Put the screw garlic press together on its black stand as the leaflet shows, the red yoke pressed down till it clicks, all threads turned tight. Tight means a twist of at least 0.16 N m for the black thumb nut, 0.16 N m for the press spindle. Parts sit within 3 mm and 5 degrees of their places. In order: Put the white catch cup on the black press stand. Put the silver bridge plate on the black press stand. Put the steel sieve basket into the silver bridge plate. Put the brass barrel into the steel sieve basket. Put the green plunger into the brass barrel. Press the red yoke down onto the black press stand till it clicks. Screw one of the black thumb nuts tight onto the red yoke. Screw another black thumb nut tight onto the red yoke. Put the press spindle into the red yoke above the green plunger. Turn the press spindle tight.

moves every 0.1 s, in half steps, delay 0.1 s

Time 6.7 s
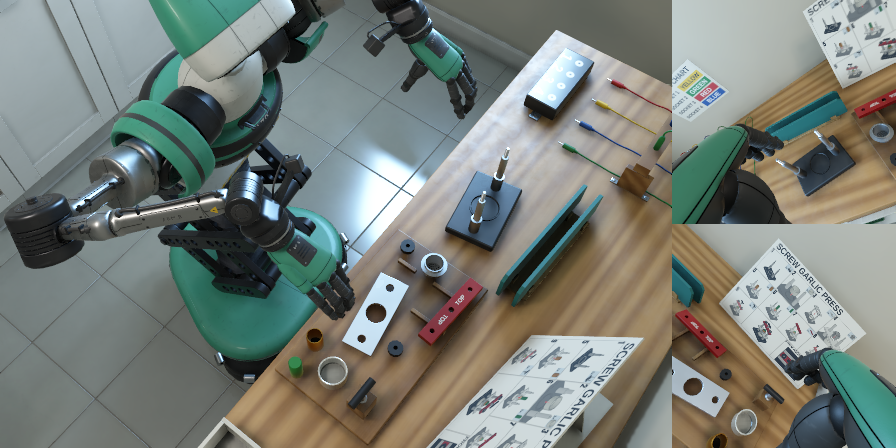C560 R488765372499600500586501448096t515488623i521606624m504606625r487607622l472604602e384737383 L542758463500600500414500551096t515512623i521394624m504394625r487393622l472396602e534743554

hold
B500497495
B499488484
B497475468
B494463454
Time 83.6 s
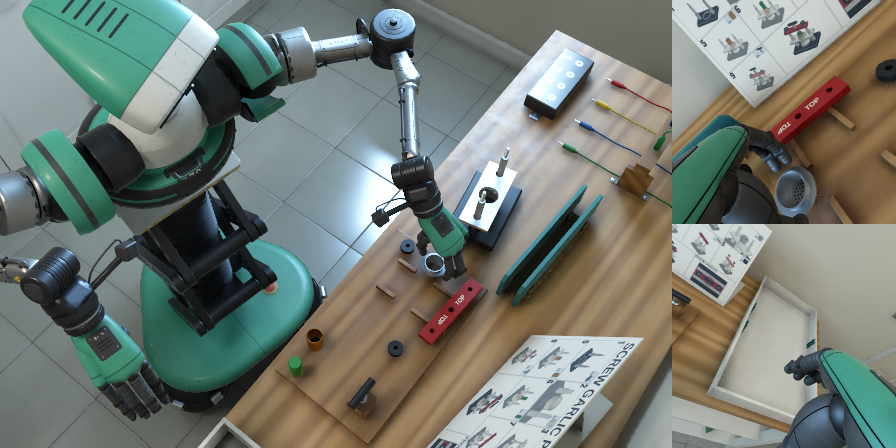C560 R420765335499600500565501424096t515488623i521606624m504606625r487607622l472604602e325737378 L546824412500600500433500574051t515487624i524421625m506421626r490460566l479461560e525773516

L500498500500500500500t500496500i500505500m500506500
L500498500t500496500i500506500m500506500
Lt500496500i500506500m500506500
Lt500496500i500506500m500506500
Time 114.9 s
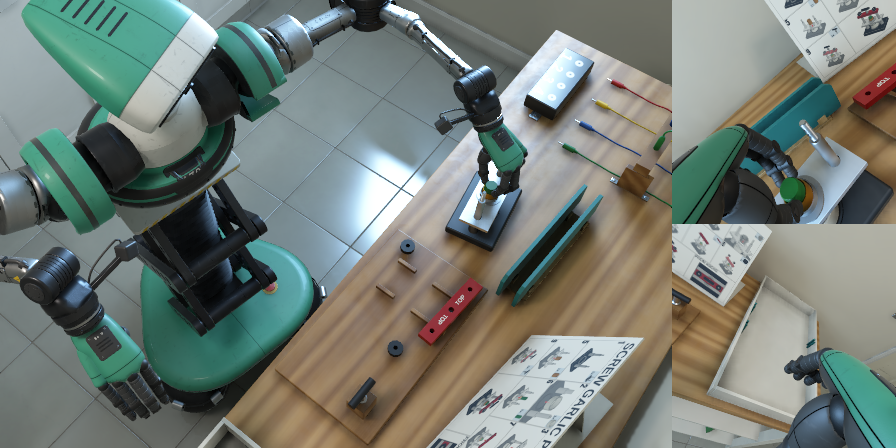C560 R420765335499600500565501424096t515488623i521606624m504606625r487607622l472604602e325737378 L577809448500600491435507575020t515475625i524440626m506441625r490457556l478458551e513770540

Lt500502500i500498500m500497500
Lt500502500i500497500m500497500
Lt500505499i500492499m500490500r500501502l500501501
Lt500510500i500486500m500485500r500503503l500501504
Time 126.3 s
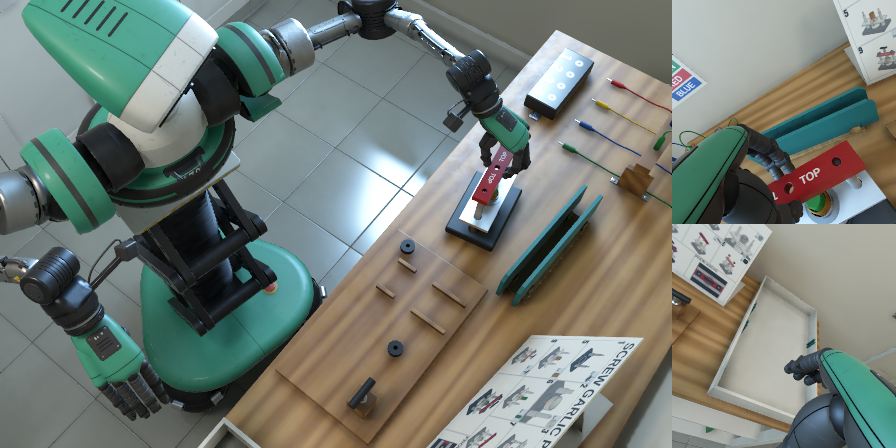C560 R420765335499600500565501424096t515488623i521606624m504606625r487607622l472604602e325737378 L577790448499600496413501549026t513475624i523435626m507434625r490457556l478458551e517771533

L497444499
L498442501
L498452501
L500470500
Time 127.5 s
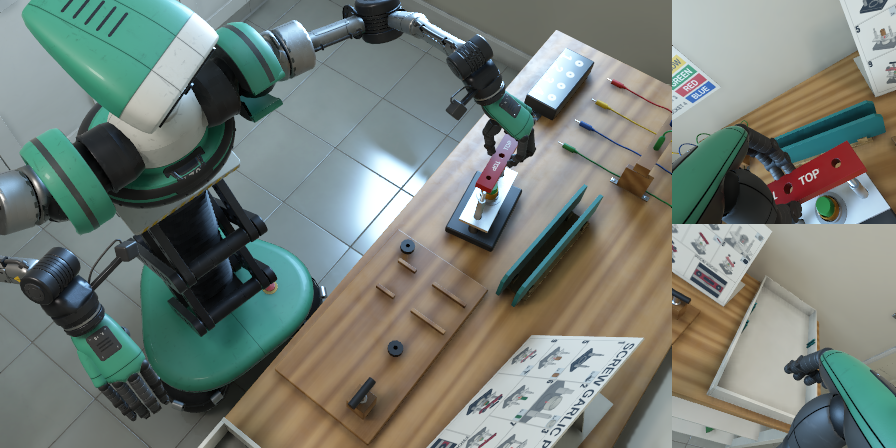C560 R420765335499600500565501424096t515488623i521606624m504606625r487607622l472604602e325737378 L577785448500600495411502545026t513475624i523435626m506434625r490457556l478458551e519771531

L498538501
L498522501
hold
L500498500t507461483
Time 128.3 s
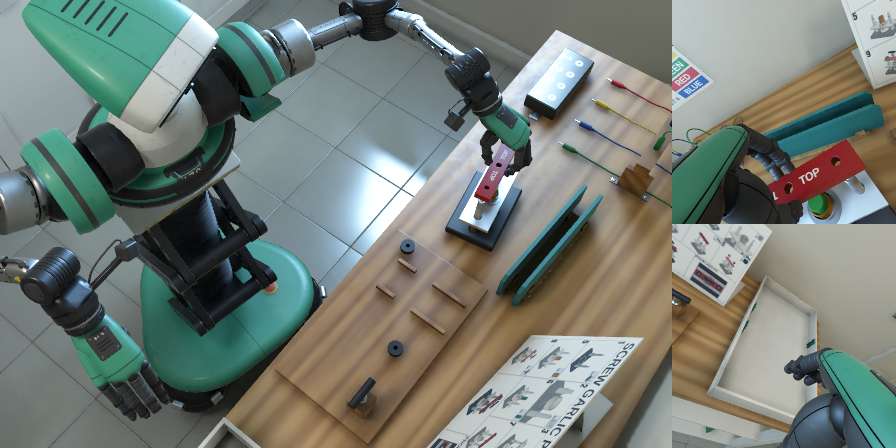C560 R420765335499600500565501424096t515488623i521606624m504606625r487607622l472604602e325737378 L577790448500600495411502545026t514475624i523435626m506434625r490457556l478458551e518771533

L498504501
L500508500
L500508500501498502500
L500508500
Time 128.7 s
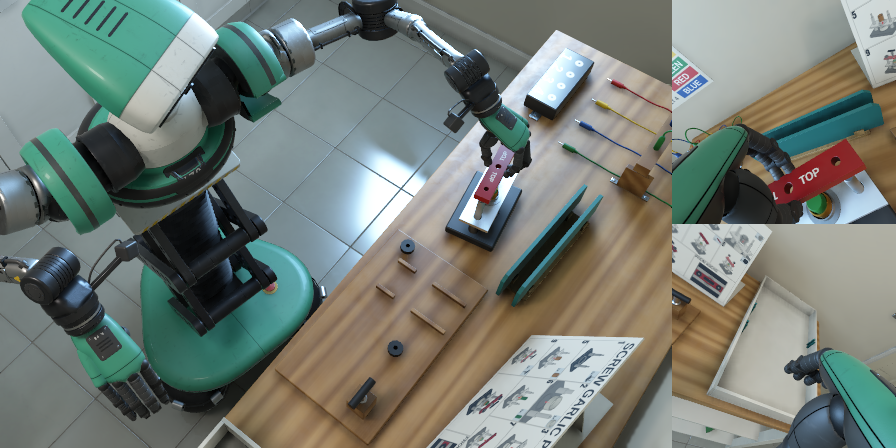C560 R420765335499600500565501424096t515488623i521606624m504606625r487607622l472604602e325737378 L577792448499600495411502545026t515475624i523435626m506434625r490457556l478458551e517771533

L500510500
L500512500
L498512501
L500498500
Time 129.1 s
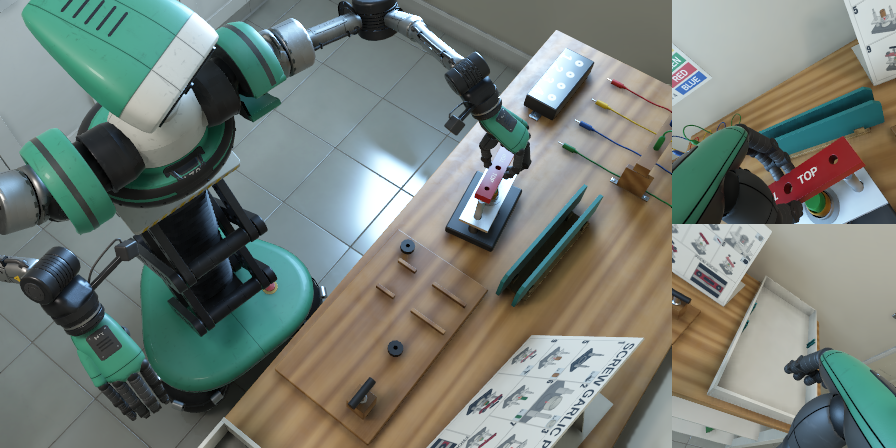C560 R420765335499600500565501424096t515488623i521606624m504606625r487607622l472604602e325737378 L577793448499600495410501545026t514475624i523435626m506434625r490457556l478458551e517771534

L499494498
hold
hold
hold
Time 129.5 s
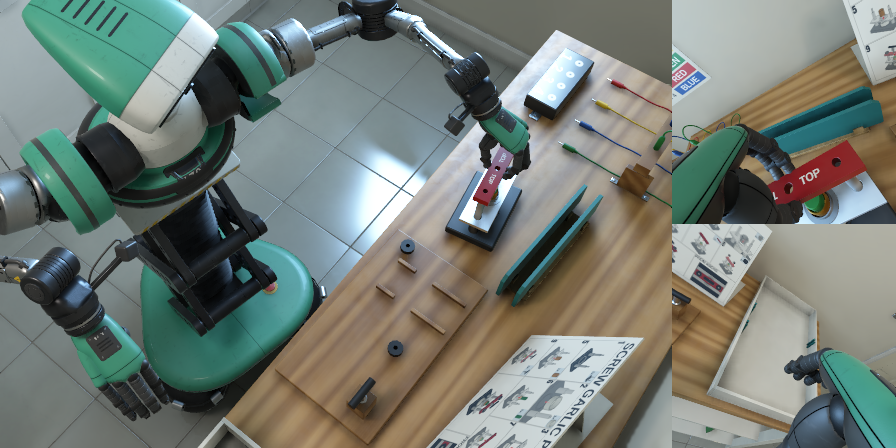C560 R420765335499600500565501424096t515488623i521606624m504606625r487607622l472604602e325737378 L576793448499600495411501545026t514475624i523435626m506434625r490457556l478458551e517771533

hold
L500482500
L500464500
L500448500
L497444499
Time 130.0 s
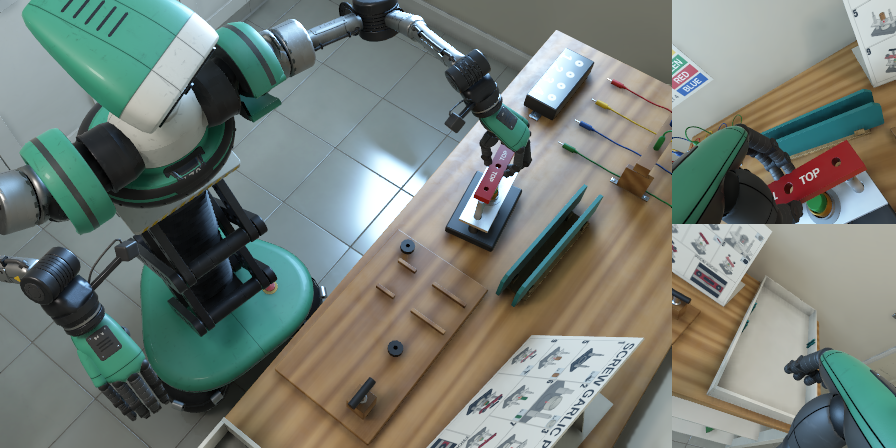C560 R420765335499600500565501424096t515488623i521606624m504606625r487607622l472604602e325737378 L577789448499600495411501545026t515475624i523435626m506434625r490457556l478458551e518771532

L498446501
L498454501
L500472500
L500488500
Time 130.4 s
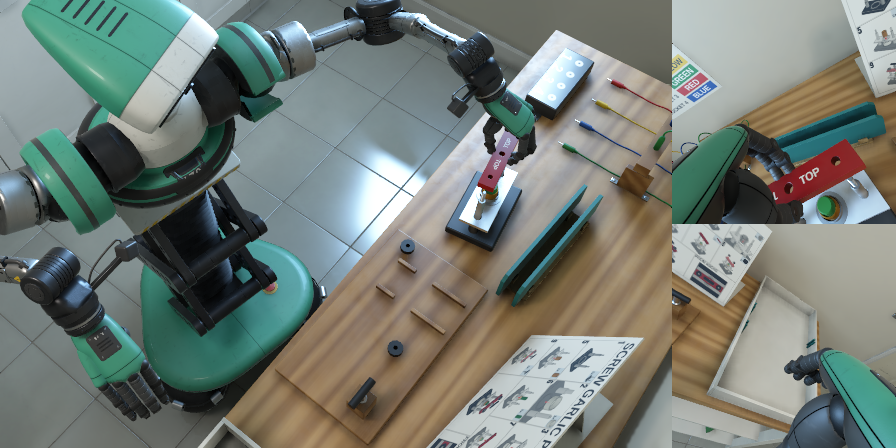C560 R420765335499600500565501424096t515488623i521606624m504606625r487607622l472604602e325737378 L577779448499600495410501545026t515475624i523435626m506434625r490457556l478458551e520771528

hold
hold
L500508500499504498500
L501520502499508498500
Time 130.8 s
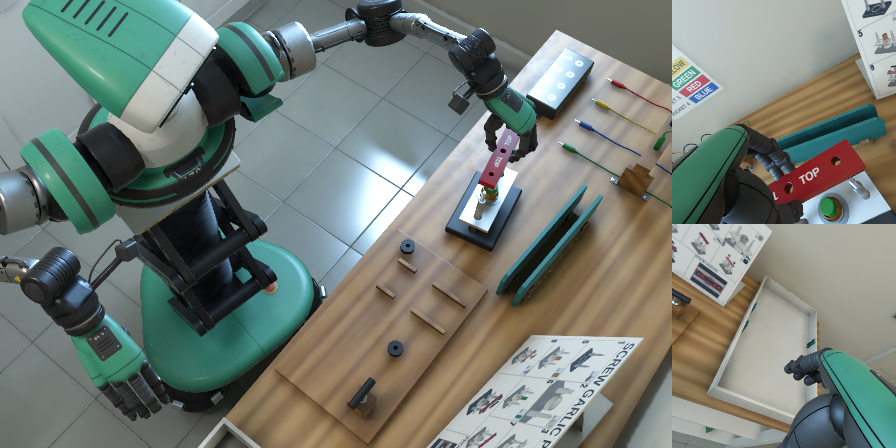C560 R420765335499600500565501424096t515488623i521606624m504606625r487607622l472604602e325737378 L577779448499600495411502545026t515475624i523435626m506434625r490457556l478458551e520771528

L501536502
L501544502
L500546500
L500538500
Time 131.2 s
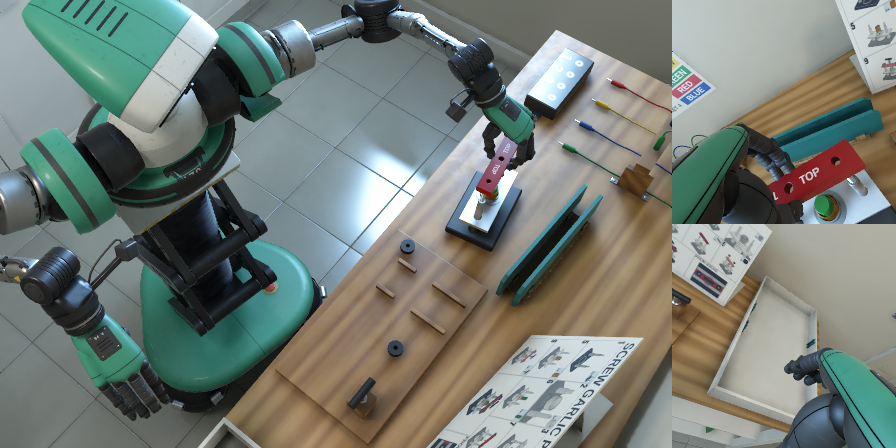C560 R420765335499600500565501424096t515488623i521606624m504606625r487607622l472604602e325737378 L577787448500600495412502548026t515475624i523435626m506434625r490457556l478458551e518771532

L498520501
hold
L498498501
hold
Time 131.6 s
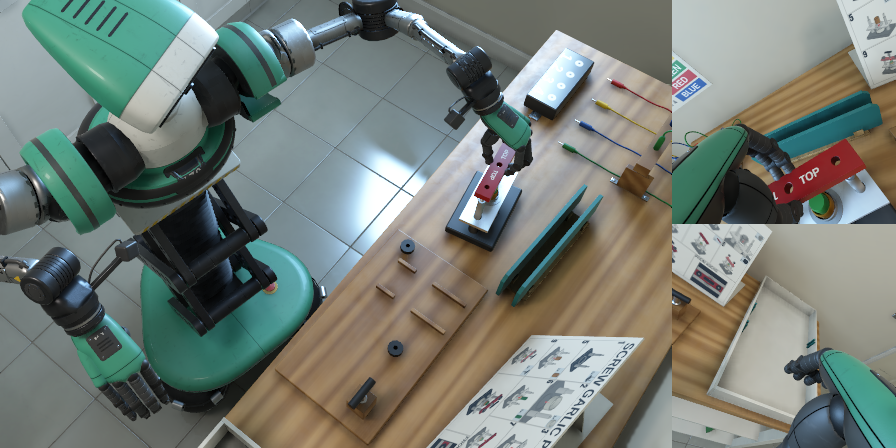C560 R420765335499600500565501424096t515488623i521606624m504606625r487607622l472604602e325737378 L577790448500600495412502548026t515475624i523435626m506434625r490457556l478458551e518771533

hold
L500500500
L500502500
L500504500
L498506501
L498508501
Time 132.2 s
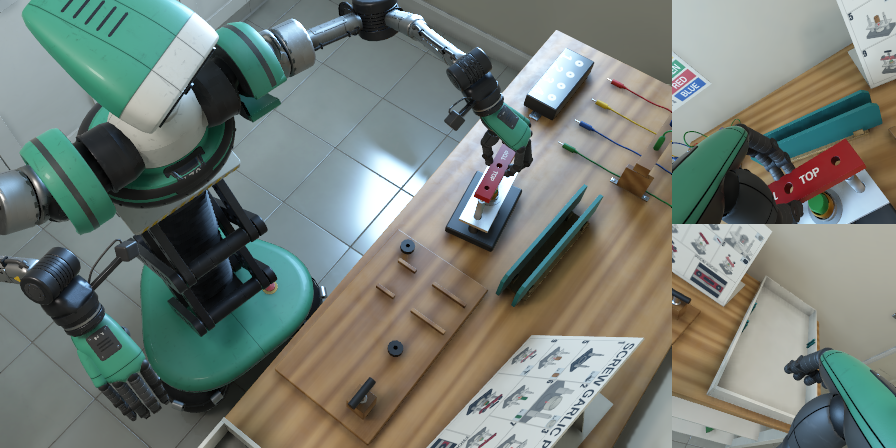C560 R420765335499600500565501424096t515488623i521606624m504606625r487607622l472604602e325737378 L577791448500600495412502548026t515475624i523435626m506434625r490457556l478458551e517771533

L500508500
L500510500
L500510500
L500512500
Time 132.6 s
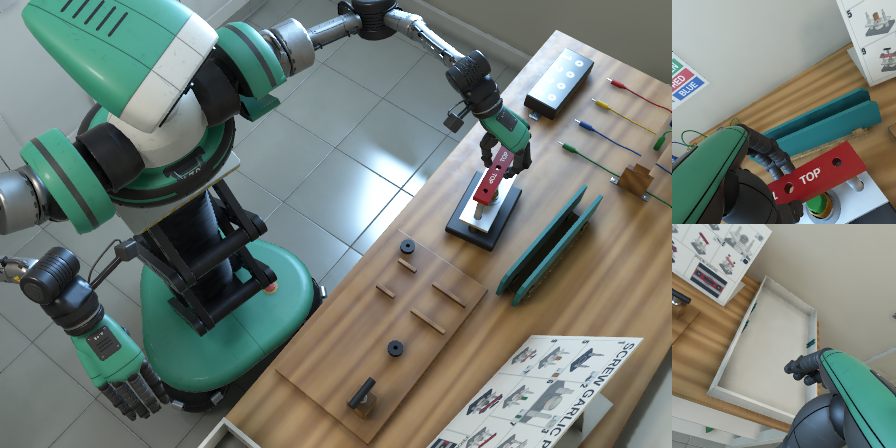C560 R420765335499600500565501424096t515488623i521606624m504606625r487607622l472604602e325737378 L577793448500600495412502548026t515475624i523435626m506434624r490457556l478458551e517771534

L501514502
L501496502
hold
hold
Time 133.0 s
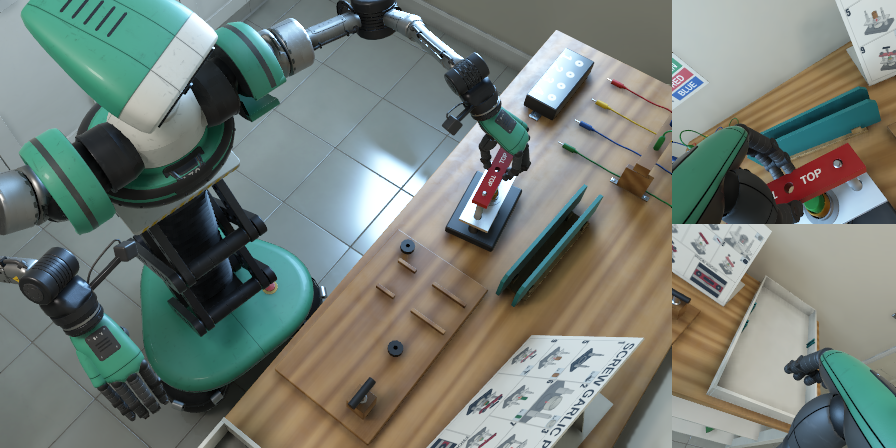C560 R420765335499600500565501424096t515488623i521606624m504606625r487607622l472604602e325737378 L577793448500600495412502548026t515475624i523435626m506434624r490457556l478458551e517771534

hold
hold
hold
L503482501
L503464501
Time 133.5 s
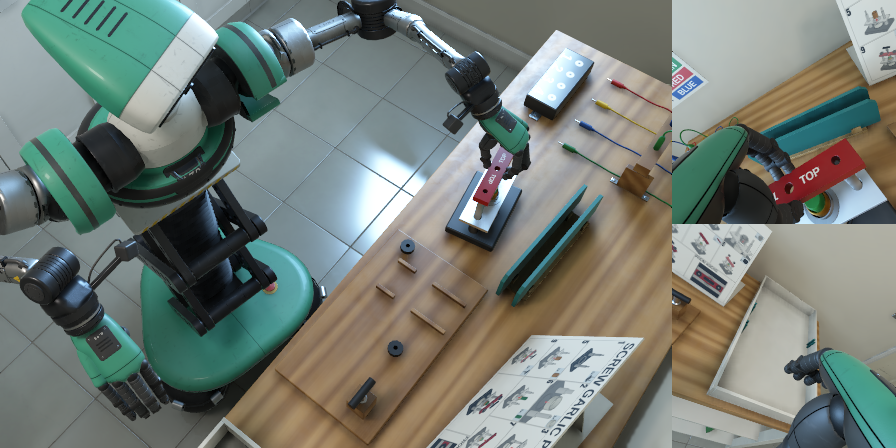C560 R420765335499600500565501424096t515488623i521606624m504606625r487607622l472604602e325737378 L577793448499600495412502548026t515475624i523435626m506434624r490457556l478458551e517771534

L500446500
L501440502
L498442501
L498450501
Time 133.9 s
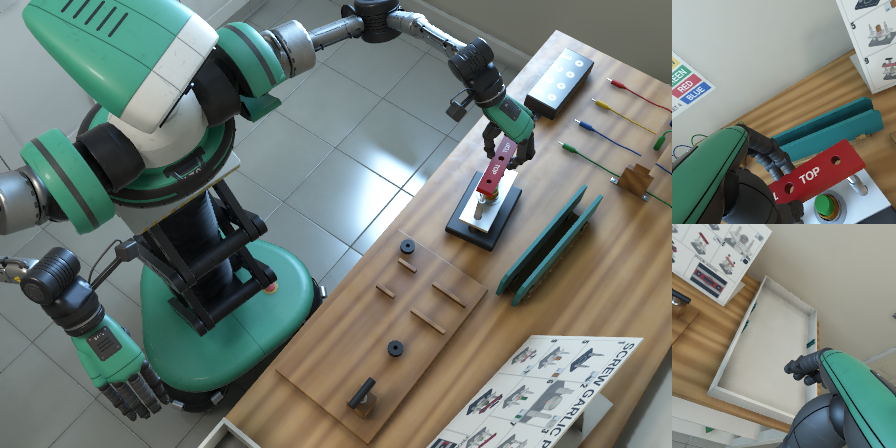C560 R421765335499600500565501424096t515488623i521606624m504606625r487607622l472604602e325737378 L577782448500600495412502548026t515475624i523435626m506434625r490457556l478458551e519771530

L500470500
hold
L500498500t505461484i498522491m499517493
hold
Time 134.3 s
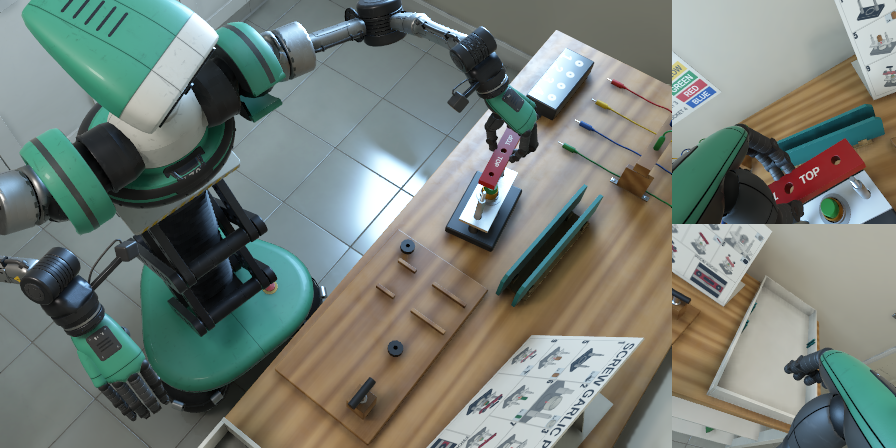C560 R420765335499600500565501424096t515488623i521606624m504606625r487607622l472604602e325737378 L577779448499600495412502548026t515475624i524435626m506434625r490457556l478458551e520771528

hold
L496518502498502501500
L496540502496502502500
L497558504
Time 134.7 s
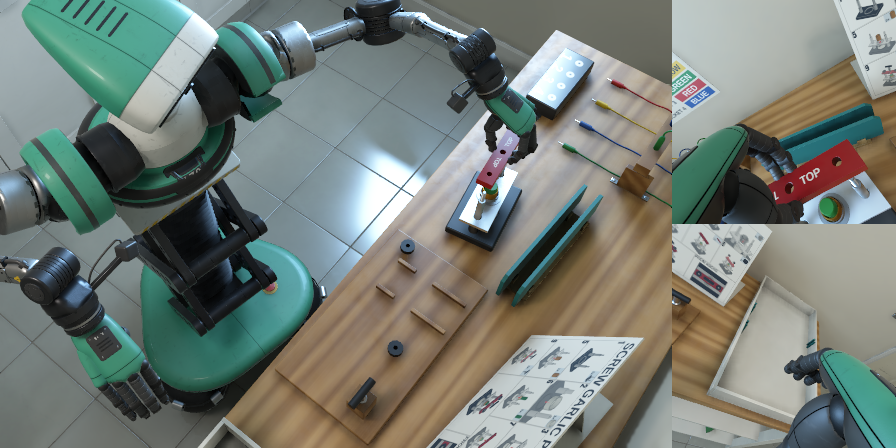C560 R420765335499600500565501424096t515488623i521606624m504606625r487607622l472604602e325737378 L577782448499600494413502548026t515475625i526435626m506434625r490457556l478458551e519771531

L499554503
L498536501
hold
hold
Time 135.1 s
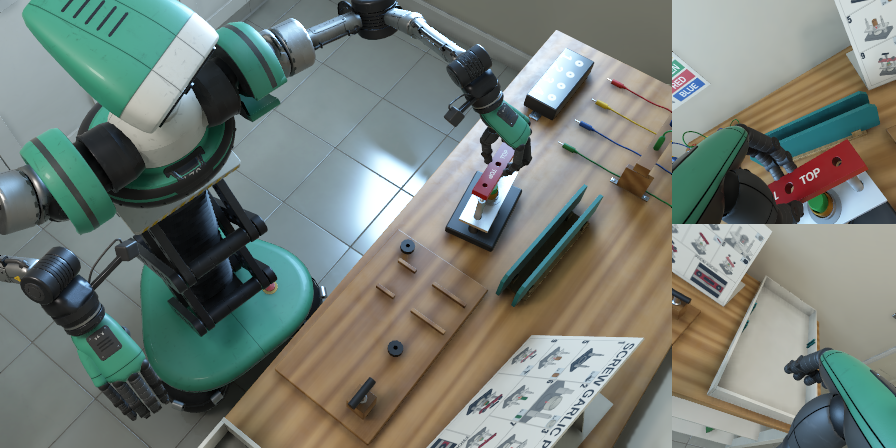C560 R421765335499600500565501424096t515488623i521606624m504606625r487607622l472604602e325737378 L577790449499600494413502548026t515475625i526435626m506434625r490457556l478458551e517771534

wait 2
L500498500
L500500500
L500504500t507461483m499518492
L500506500
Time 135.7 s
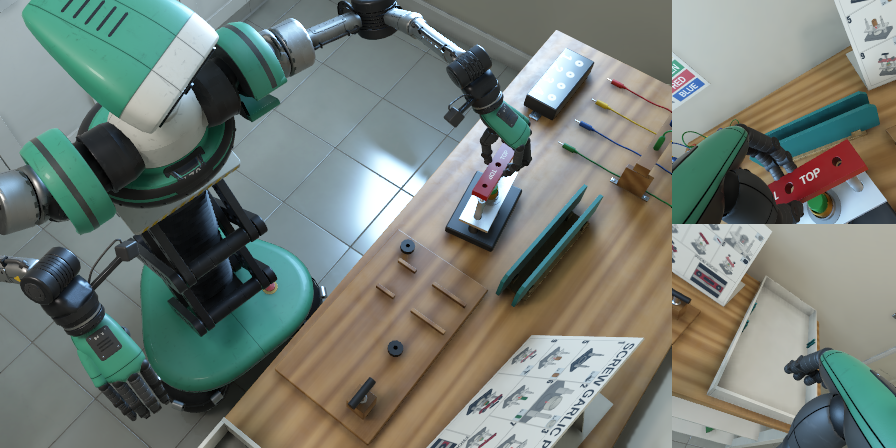C560 R420765335499600500565501424096t515488623i521606624m504606625r487607622l472604602e325737378 L577791449499600493413502548026t515475625i526435626m506434625r490457556l478458551e517771534

L500508500
L498510501
L498512501
L500512500
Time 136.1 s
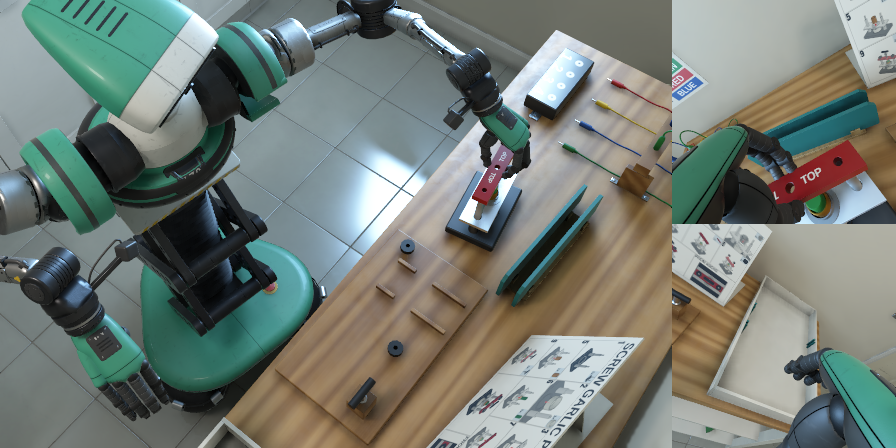C560 R420765335499600500565501424096t515488623i521606624m504606625r487607622l472604602e325737378 L576793449499600494413502548026t517475625i526435626m507435625r490457556l478458551e516771535

L500510500
L500508500
L498508501
L500508500
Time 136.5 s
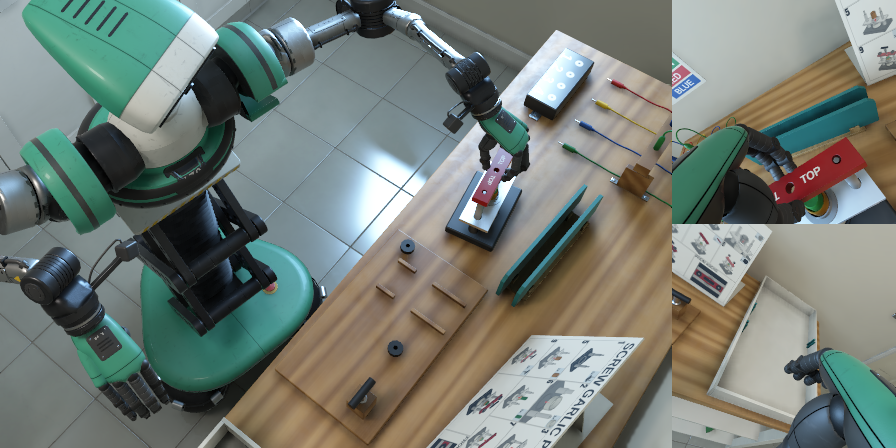C560 R420765335499600500565501424096t515488623i521606624m504606625r487607622l472604602e325737378 L577795449499600494413502549026t517475625i526435626m507435625r490457556l478458551e516771535

L500510500
L500510500
L498510501
L498508501
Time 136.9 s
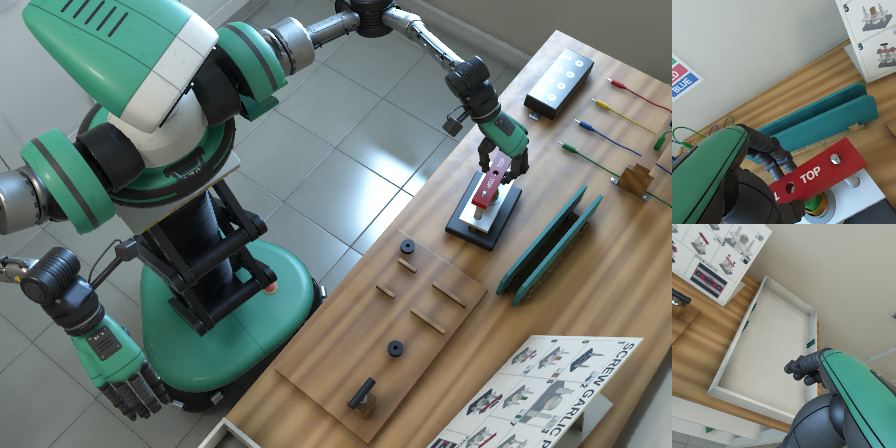C560 R420765335499600500565501424096t515488623i521606624m504606625r487607622l472604602e325737378 L577798449499600494413502549026t517475625i526435626m507435625r490457556l478458551e516771536

L500508500
L500508500
L500508500
L500498500
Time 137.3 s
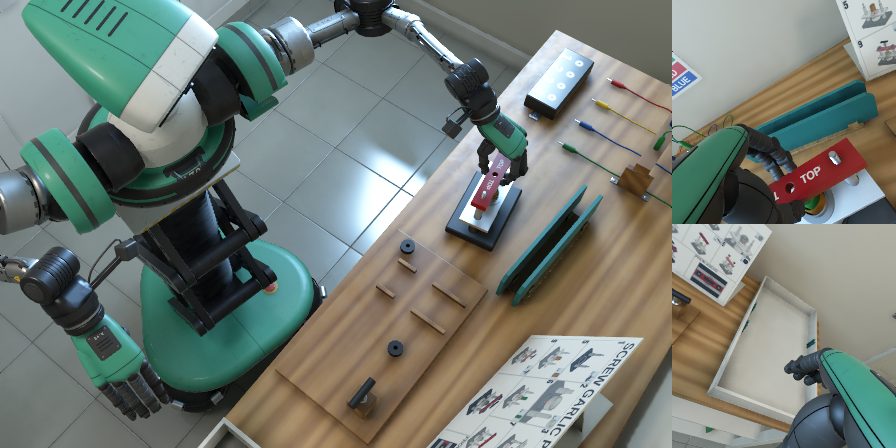C560 R420765335499600500565501424096t515488623i521606624m504606625r487607622l472604602e325737378 L577799449499600493413502549025t517475624i526435626m507435625r490457556l478458551e516771536

hold
Lt504461483m499517493
hold
hold
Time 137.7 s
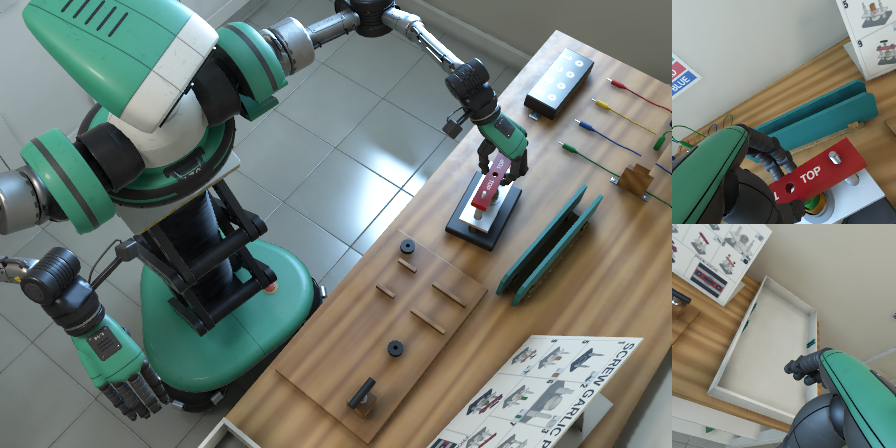C560 R420765335499600500565501424096t515488623i521606624m504606625r487607622l472604602e325737378 L577799449499600494413502549026t517475624i526435626m507434625r490457556l478458551e516771536

hold
L499508498
L499514498
L500522500
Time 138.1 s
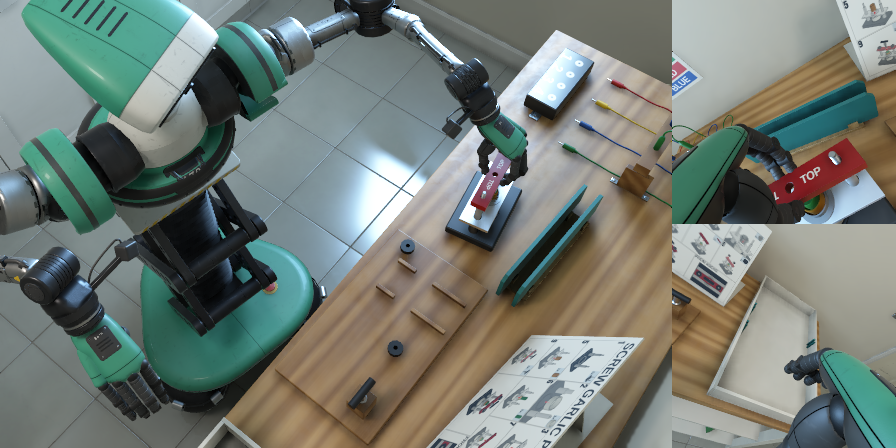C560 R420765335499600500565501424096t515488623i521606624m504606625r487607622l472604602e325737378 L577799449499600493412503548025t516475624i526435626m507434625r490457556l478458551e516771536

L500528500
L499532498
L499536498t503460483i495520492m498518492
hold
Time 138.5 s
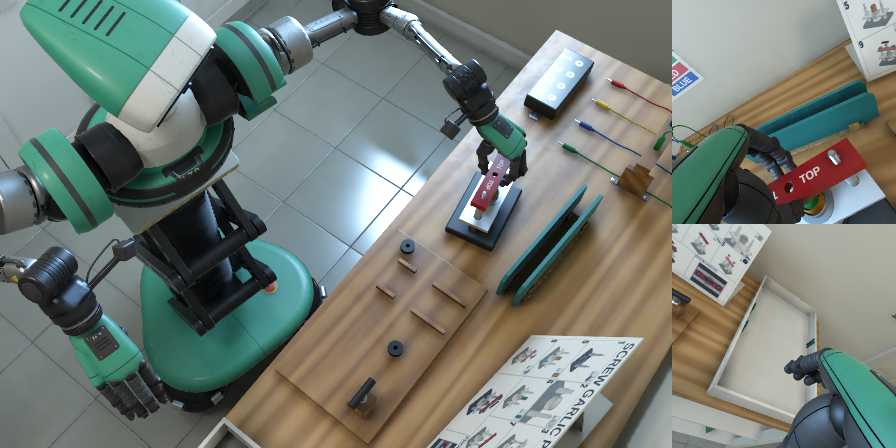C560 R420765335500600500565500424096t515488623i521606624m504606625r487607622l472604602e325737378 L577800449500600492412504548025t516476624i525435625m507435624r490457556l478458551e515771537

hold
L500520500
L501508502
L502498499502500504500
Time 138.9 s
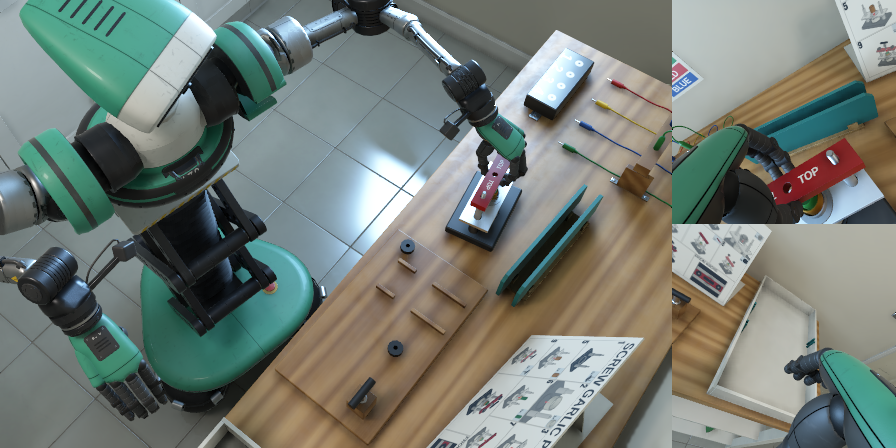C560 R420765335499600500565501424096t515488623i521606624m504606625r487607622l472604602e325737378 L576799448500600493413503549025t515475624i523435625m505435624r490457556l478458551e515771537

L500490500
L500488500
hold
hold
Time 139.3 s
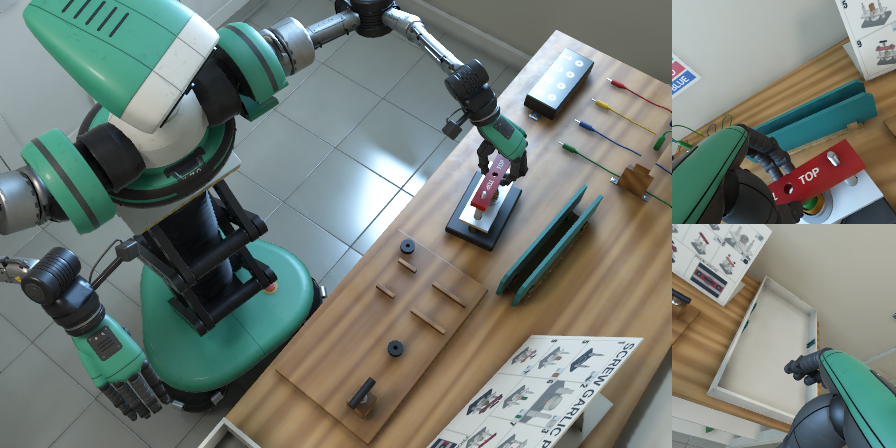C560 R421765335499600500565501424096t515488623i521606624m504606625r487607622l472604602e325737378 L576799448498600493413502549026t515476624i523435625m505435624r490457556l478458551e516771536

L498496501
hold
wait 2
L498498501
hold
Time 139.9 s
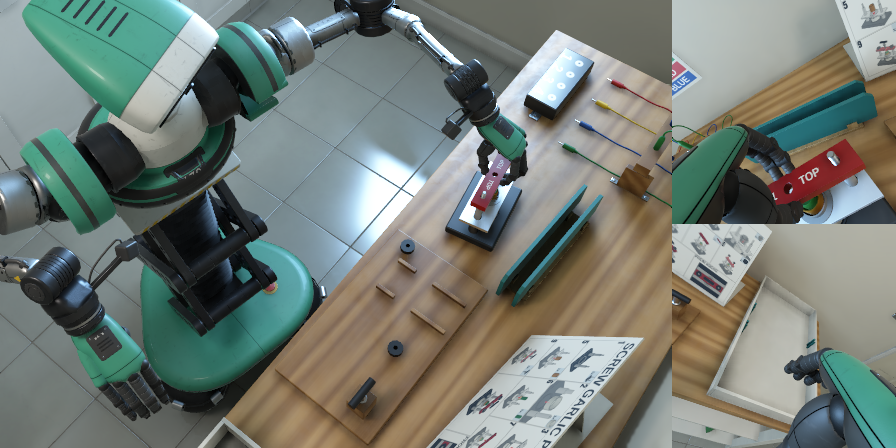C560 R421765335499600500565501424096t515488623i521606624m504606625r487607622l472604602e325737378 L576799448499600493413502548026t515476624i524435625m506435625r490457556l478458551e515771537

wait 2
Lt504461485i498519494m500517493
Lt502480495i499509498m500508497
Lt500501500i499500500m499500500
Li499499500m499499500
Lt500501500i500499500m500499500
Lt500501500i500498500m500498500
Lt500503499i500497499m500497499
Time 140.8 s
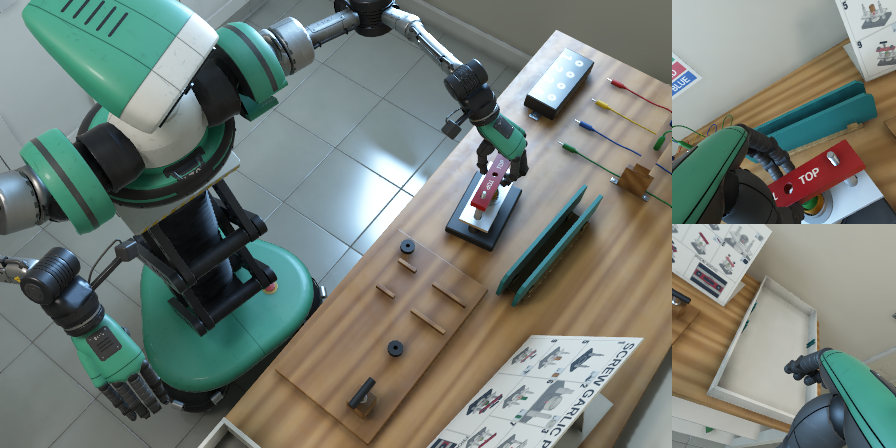C560 R420765335499600500565501424096t515488623i521606624m504606625r487607622l472604602e325737378 L576799448499600493413502548031t515478625i524432626m505432625r490457556l478458551e515771537

Lt500507499i500491499m500490500r500501502l501502502
Lt500511500i500486500m501486501r500502506l500502505
Lt501511500i500487500m501487500r500501504l500501504
L500500500t501507500m501493500r500501507l500501503
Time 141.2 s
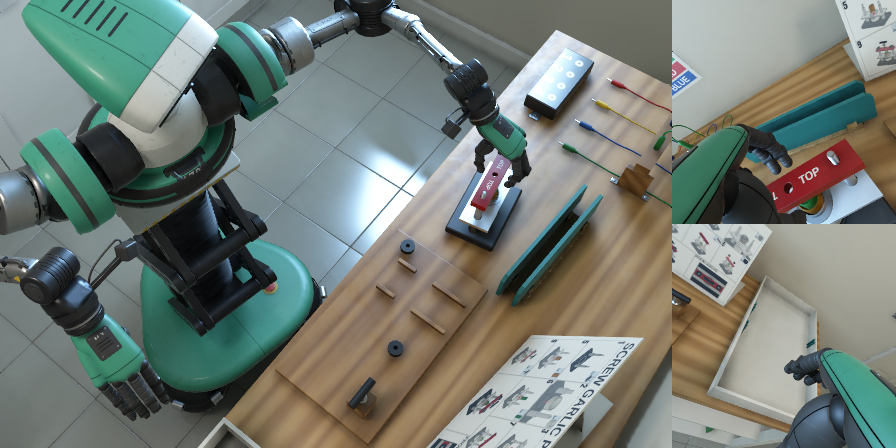C560 R420765335499600500565501424096t515488623i521606624m504606625r487607622l472604602e325737378 L576799448499600493413502548054t515488624i523419625m506419625r490459560l478460555e515771537

Ll500500502
Lr500501505
Ll500500502
hold
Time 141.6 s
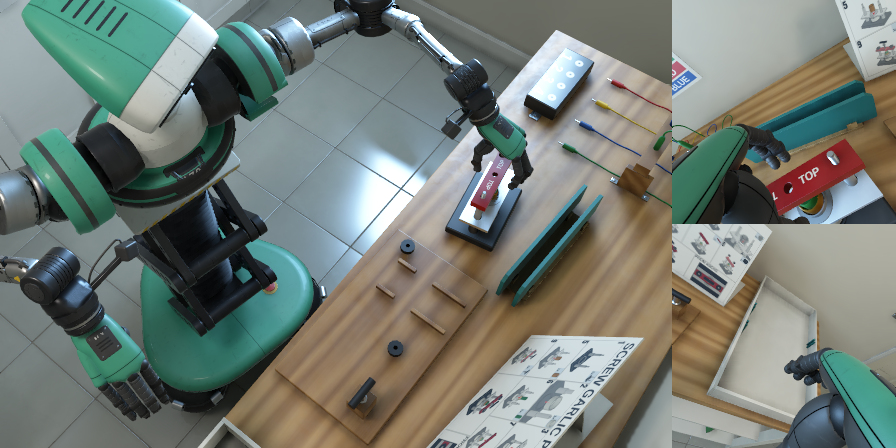C560 R420765335499600500565501424096t515488623i521606624m504606625r487607622l472604602e325737378 L576799448499600493413502548060t515491624i523416625m506416625r490460566l478461557e516771536

L495478498t500499500l501500502
L488442493
L463428478
L430442460504500498500l500500501
L406472447506498499500
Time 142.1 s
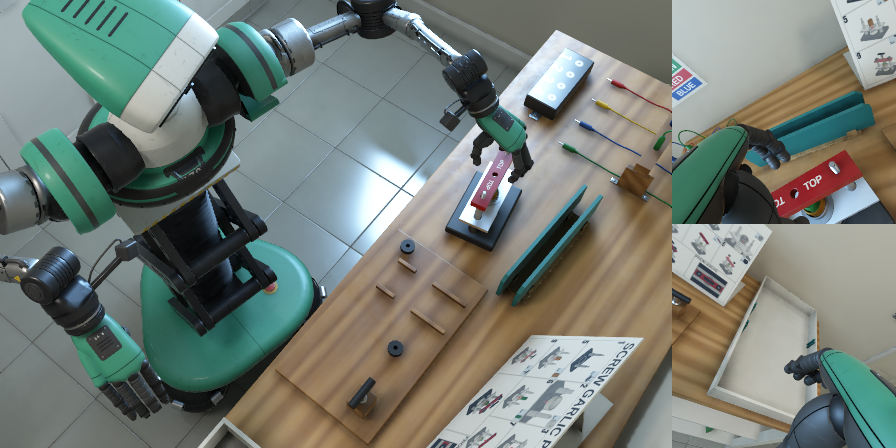C560 R420765335499600500565501424096t515488623i521606624m504606625r487607622l472604602e325737378 L572789446499600493413502548060t515491624i523416625m506416625r490460566l479461559e518771533

L396496441506498499500
L396518441504498500500
L400534444504498500500
L410554450504498500500
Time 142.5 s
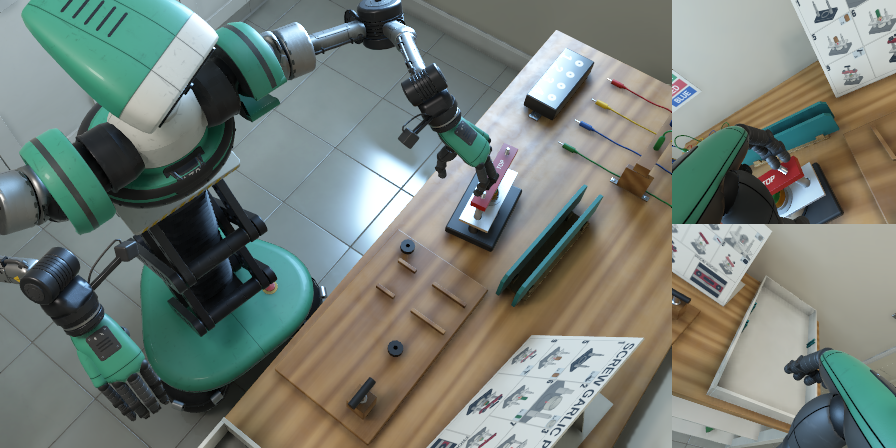C560 R420765335499600500565501424096t515488623i521606624m504606625r487607622l472604602e325737378 L551789434500600496412502547060t515491624i523416625m506416625r490460566l479461560e521774525

L421574456
L442594466503500501500e505520482
L460606477503500501500e500520491
L476604487e497520504
